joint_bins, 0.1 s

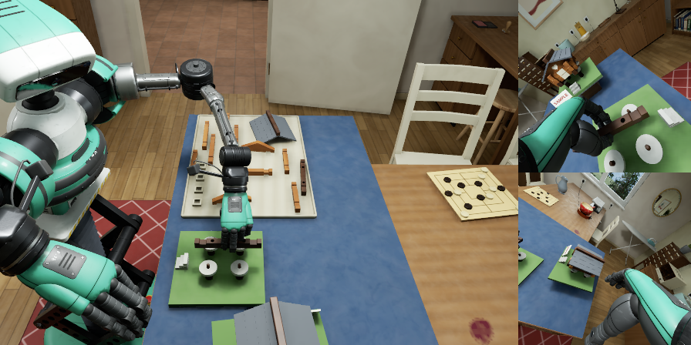R joints -2 86 54 105 90 -100 12, 378 -462 400, 0 0 -100, 100 0 0, 96, tips 15 -12 123, 21 106 124, 4 106 125, -13 107 122, -28 104 102. L joints 96 23 -99 88 105 -45 -18, 477 -84 115, -4 -3 -100, -22 98 -2, 11, tips 14 -33 124, 25 -58 126, 6 -60 125, -10 -43 56, -22 -42 51. Torso joints 288. Base. Camera 621 -741 915, -8 76 -64, 99 13 3

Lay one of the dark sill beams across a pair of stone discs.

128 128 128 128 128 128 128 255 128 128 128 128 128 128 128 128 128 128 128 128 128 128 128 128 122 125 124 129 132 128 0 128 128 128 128 128 128 128 128 128 128 128 128 128 128 128 128 128 128 128
